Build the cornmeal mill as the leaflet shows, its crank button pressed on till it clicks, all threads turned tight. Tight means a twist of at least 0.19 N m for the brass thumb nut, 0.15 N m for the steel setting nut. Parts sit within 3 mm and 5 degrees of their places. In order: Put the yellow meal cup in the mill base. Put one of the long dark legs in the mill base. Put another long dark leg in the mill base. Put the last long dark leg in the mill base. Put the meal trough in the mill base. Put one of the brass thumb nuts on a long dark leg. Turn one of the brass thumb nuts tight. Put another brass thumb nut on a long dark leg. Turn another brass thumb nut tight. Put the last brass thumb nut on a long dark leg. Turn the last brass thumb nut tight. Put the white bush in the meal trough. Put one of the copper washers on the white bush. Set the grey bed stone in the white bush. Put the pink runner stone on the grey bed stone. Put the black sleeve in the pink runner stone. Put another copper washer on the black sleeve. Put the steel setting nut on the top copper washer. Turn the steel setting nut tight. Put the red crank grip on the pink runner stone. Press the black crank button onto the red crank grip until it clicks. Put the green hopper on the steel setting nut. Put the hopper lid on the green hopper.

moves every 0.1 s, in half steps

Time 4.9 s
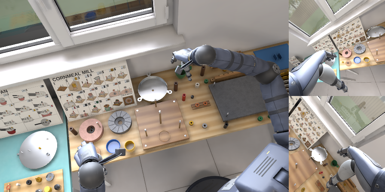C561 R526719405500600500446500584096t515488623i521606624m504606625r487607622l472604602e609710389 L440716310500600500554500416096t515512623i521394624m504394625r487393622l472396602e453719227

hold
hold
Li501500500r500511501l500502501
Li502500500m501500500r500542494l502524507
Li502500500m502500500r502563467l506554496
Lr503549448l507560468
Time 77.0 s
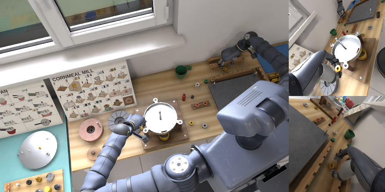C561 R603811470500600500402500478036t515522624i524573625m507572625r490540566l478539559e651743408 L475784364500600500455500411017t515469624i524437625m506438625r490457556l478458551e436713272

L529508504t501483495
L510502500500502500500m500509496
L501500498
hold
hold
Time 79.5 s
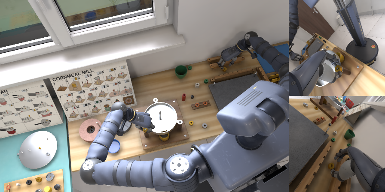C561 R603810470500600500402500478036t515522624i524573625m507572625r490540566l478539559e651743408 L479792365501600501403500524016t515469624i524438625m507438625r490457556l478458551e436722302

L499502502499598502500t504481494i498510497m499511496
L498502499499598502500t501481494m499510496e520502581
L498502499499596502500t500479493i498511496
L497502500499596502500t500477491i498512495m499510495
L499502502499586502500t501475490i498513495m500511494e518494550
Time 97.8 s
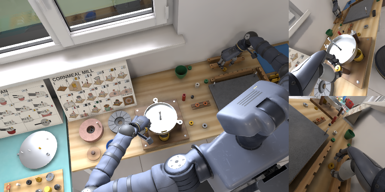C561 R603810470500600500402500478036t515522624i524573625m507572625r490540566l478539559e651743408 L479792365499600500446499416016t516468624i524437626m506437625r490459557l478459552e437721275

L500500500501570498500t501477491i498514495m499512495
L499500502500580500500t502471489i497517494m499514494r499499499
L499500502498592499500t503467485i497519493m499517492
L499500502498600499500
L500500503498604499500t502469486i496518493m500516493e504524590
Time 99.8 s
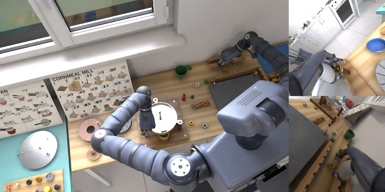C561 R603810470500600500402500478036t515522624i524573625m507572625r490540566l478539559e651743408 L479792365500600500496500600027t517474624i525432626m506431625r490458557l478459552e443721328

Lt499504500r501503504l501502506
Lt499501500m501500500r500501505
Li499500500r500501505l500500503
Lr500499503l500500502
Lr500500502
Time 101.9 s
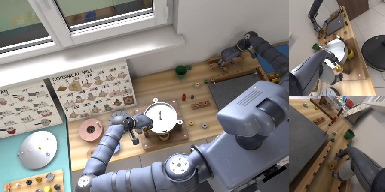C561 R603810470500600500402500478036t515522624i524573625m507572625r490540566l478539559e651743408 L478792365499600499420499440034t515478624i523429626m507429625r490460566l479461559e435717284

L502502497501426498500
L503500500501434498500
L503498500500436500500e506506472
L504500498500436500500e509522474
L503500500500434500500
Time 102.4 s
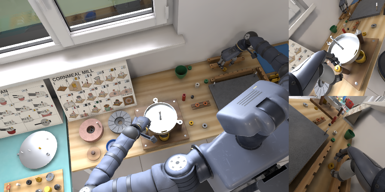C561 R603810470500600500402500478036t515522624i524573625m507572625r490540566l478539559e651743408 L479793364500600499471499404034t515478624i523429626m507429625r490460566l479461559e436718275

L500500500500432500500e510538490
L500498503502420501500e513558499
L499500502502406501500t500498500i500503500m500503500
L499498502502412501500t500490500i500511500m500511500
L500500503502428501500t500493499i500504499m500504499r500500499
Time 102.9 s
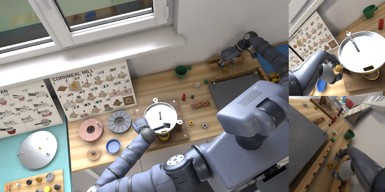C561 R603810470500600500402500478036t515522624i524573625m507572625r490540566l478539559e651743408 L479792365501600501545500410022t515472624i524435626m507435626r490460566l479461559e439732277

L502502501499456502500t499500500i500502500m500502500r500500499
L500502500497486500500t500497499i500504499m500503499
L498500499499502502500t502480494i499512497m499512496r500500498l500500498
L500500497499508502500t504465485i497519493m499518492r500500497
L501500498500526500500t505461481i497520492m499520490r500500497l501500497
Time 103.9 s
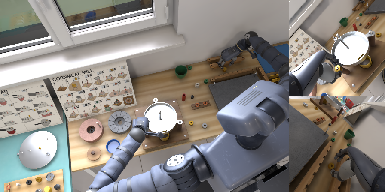C561 R603811470500600500402500478036t515522624i524573625m507572625r490540566l478539559e651743408 L479792364500600499486499401015t516468623i525439625m508437625r490460559l479460554e438724273

L498500499501568498500t502470487i497515495m497518492l500499498
L497500500501566498500t502472488i497514495m498516493r500499498l500499498
L497500500500566500500t501473489e492488521
L497500500500568500500t501474490i497513495m500515494r500499499l500499499
L496500502500570500500t500475490
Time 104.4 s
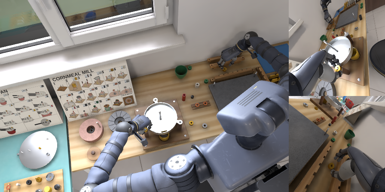C561 R603811470500600500402500478036t515522624i524573625m507572625r490540566l478539559e651743408 L479792364499600500430500428016t517468624i524439625m505437625r490459557l478459552e436721276

L496500502498580499500r499499499l500499499
L496500502498592499500t499475490r499499499
L498500503500600500500r499498499
L499500502500606500500
L500500503498606499500
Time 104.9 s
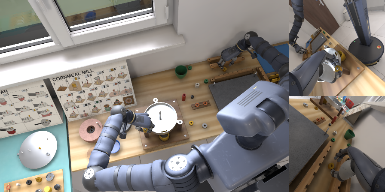C561 R603810470500600500402500478036t515522624i524573625m507572625r490540566l478539559e651743408 L479792364500600501400500510016t517468624i524439625m506437625r489457556l478458551e436728294

L499500504498606499500e514516597
L500500503499608502500e515498598
L502500504499608502500
L502500504499606502500t499474489
L503498502499604502500e519480576
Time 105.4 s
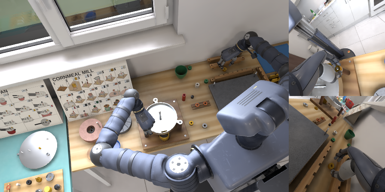C561 R603811470500600500402500478036t515522624i524573625m507572625r490540566l478539559e651743408 L479792365500600501453500588016t517469624i524439625m506437625r489457556l478458551e441729317

L503498502499592502500e513460567
L503498502499572502500t499478492i498511497m500512495e510454551
L503498502500542500500t499492498i499504499m500505498
L502498501500516500500t500501500i500499500m500499500e504486515
Lt500502500i500498500m500498500
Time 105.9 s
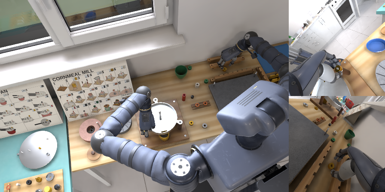C561 R603810470500600500402500478036t515522624i524573625m507572625r490540566l478539559e651743408 L479792365500600500496500600019t517470624i524437625m506435626r489457556l478458551e443721327

L502500501t500503500i500497500m500497500
Lt500504500i500497500m500497500
Lt499507500i499493499m500494499r500501502l500501501
Li499493499r500502506l501502505
Lt499503500i500496500m500497500r500502504l501501504
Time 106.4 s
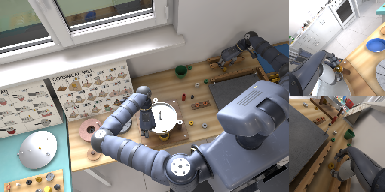C561 R603810470500600500402500478036t515522624i524573625m507572625r490540566l478539559e651743408 L479792365500600500496500600034t516477624i524429625m506429625r490458560l478460554e443721328

Lr500502506l501502504
Lr500501505l500501504
Ll500501504
Ll501500502
Lr500500501l501500501
hold
L500500500500498500500
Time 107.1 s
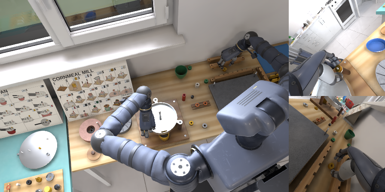C561 R603810470500600500402500478036t515522624i524573625m507572625r490540566l478539559e651743408 L479792365500600500496500600034t516478624i524429625m506428625r490460566l479461559e443721328

L500500500500476500500
L498500499500448500500
L498500499500422500500
L500500497500404500500e478502445
L500500497501396498500
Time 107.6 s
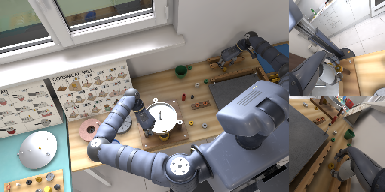C561 R603811470500600500402500478036t515522624i524573625m507572625r490540566l478539559e651743408 L479792365499600500436500577034t516478624i524429625m506428625r490460566l479461559e440722320

L498500499501394498500
L500500497501394498500e479492413
L500500497501394498500
L500498497501394498500
L500498497502396501500
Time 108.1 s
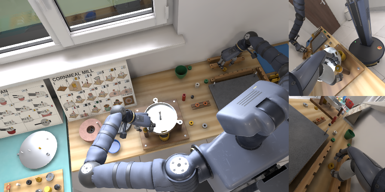C561 R603810470500600500402500478036t515522624i524573625m507572625r490540566l478539559e651743408 L478792365500600499401500487034t516478624i524429625m506428625r490460566l479461559e435721296

L501498498502400501500
L501500498503406500500e502476430
L501500498503416500500
L503500500503428500500
L504500498501436498500
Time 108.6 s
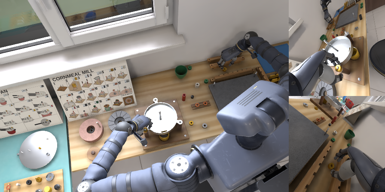C561 R603810470500600500402500478036t515522624i524573625m507572625r490540566l478539559e651743408 L478793365500600500440500420034t516478624i524429625m506428625r490460566l479461559e435716279

L504500498500436500500e506508472
L503500500500434500500e508522476
L502498501500434500500e509532481
L500498500500432500500e511540491
L502500501502418501500e512556504
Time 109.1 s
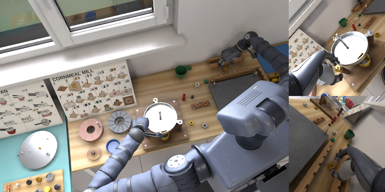C561 R603810470500600500402500478036t515522624i524573625m507572625r490540566l478539559e651743408 L479792364500600499499499400034t516478624i524429625m506428625r490460566l479461559e437722273

L500500503502406501500t499498500i500503500m500503500
L500498503502412501500t499489500i500511500m500511500
L499500502502430501500t500494500i500506500m500505500
L500500500499460502500t501491498i499504499m500505498r500500499
L500500500497490500500t503477492i498510496m499511495r500500497l500499498
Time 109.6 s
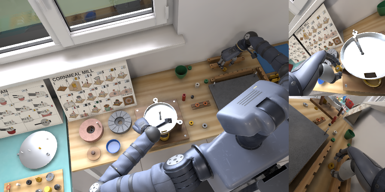C561 R603811470500600500402500478036t515522624i524573625m507572625r490540566l478539559e651743408 L479792365500600500556500417020t515470624i524436625m506435625r490460565l479461559e441737281

L500502500499504502500t504464484i497518494m499518492l501500497
L500500500499508502500t505462482i497519493m499519491r500500497l501500497
L500500500500526500500t505462481r500500497l501499498
L500500500500550500500i497520492m499519491l500500498
L500500500500570500500r500500497l500500498
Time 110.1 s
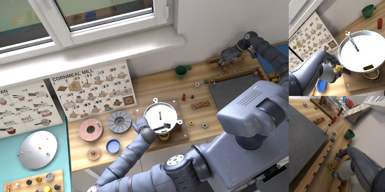C561 R603810470500600500402500478036t515522624i524573625m507572625r490540566l478539559e651743408 L479792364500600500530500405015t516468623i524438625m506437624r490460561l479461555e439732277

L500502500498584499500t504463481l500500498
L498502499498582499500t504464482i496518493r500499497l500499498
L498500499501574498500t503465483m500518492l500499498
L500500500501568498500t503466484i497517493m500517492r500499498e494474505
L499502502500566500500t502467484r500499498l500499499
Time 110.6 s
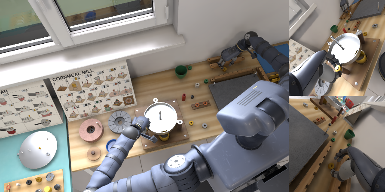C561 R603810470500600500402500478036t515522624i524573625m507572625r490540566l478539559e651743408 L479792364500600500461500408016t516468623i524437625m506437625r490459557l478460552e437721273

L499500502500566500500t502468485i498517494m500516493l500499499
L499500502500568500500i497516494r500499499l500499499
L499500502500572500500t502469486i497515494m499515493r500498499
L500500500500582500500t501470487
L500500500500592500500t501471487
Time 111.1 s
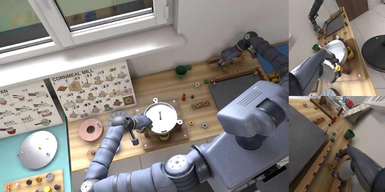C561 R603810470500600500402500478036t515522624i524573625m507572625r490540566l478539559e651743408 L479792364500600501411500455016t516468623i524437625m505437625r490457555l478458551e436723281

L500500503500600500500
L500500503497606500500t501470487e505526595
L502500501499608502500t501468486i497517494m500516493
L502500501499608502500t501467485
L502500501499606502500e517502596
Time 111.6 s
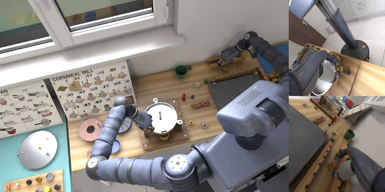C561 R603810470500600500402500478036t515522624i524573625m507572625r490540566l478539559e651743408 L479792365501600501413500549015t516468623i524437625m505438625r490457555l478458551e438730304

L502500501499606502500
L503500500498608503500t500469486
L503500500498604503500e519480576
L501500498499590502500t497471487i498517494m500513494e513460564
L498500499500570503500t496478492i499513496m500509496e509454549
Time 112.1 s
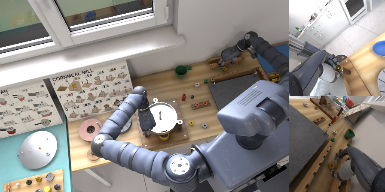C561 R603811470500600500402500478036t515522624i524573625m507572625r490540566l478539559e651743408 L479792365501600500485500599015t520467624i524436625m505440624r490457555l478458551e442725324

L498500499500540503500t497492498i499505499m501503499
L497500498499514502500t498501500i499500500m501498500
Lt498502500i499499499m501497500
L497500500t497503500i500497500m500496500
Lt498504500i500496500m500496500
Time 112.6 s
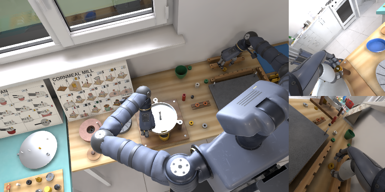C561 R603810470500600500402500478036t515522624i524573625m507572625r490540566l478539559e651743408 L479792365500600500496500600022t519471624i523433625m505435625r490457555l478458551e443721328

Lt497508500i500494500m500493500r500502504l501501504
Lt497506500i500497500m501494500l500501503
Lr500502507l501502506
Lr500501504l500500503
Ll500500503
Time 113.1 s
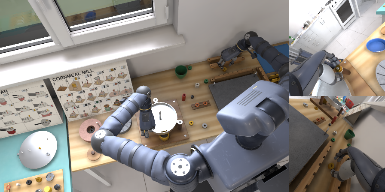C561 R603810470500600500402500478036t515522624i524573625m507572625r490540566l478539559e651743408 L479792365500600500496500600034t516477624i523429626m506428625r490459563l478460557e443722328

Lr500500502l500500502
Li500499500
Lr500500502
Lr500500502l501500501
L500500500500496500500
L500500500500476500500l500501501
L498500499500452500500e491500481
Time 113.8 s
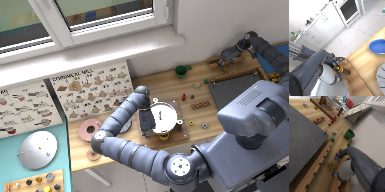C561 R603811470500600500402500478036t515522624i524573625m507572625r490540566l478539559e651743408 L479792365500600500483500599034t516478624i523428626m506428625r490459566l479461559e443722327

L498500499500430500500
L498500499500412500500
L500500497500406500500
L500500497500408500500e478496432
L498500499501422498500
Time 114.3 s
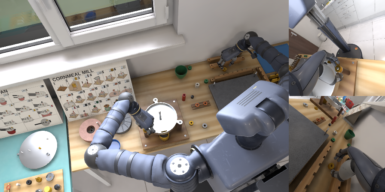C561 R603811470500600500402500478036t515522624i524573625m507572625r490540566l478539559e651743408 L479792365500600499417500556034t516478624i523428626m506428625r490459566l478461560e438722313

L498500499503440500500
L500500500503466500500
hold
L500500500500500500500
Lt499497501i500505500m500503501
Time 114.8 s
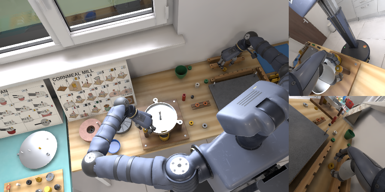C561 R603810470500600500402500478036t515522624i524573625m507572625r490540566l478539559e651743408 L479792365500600500407500537034t516478624i523428626m506429625r490459566l478461560e436722306

Lt499496501m500504501
Lt499496500i500506500m500505500
Lt500494500i500506500m500506500
Lt500494500i500506500m500506500
Lt500495500i500501500m500506500
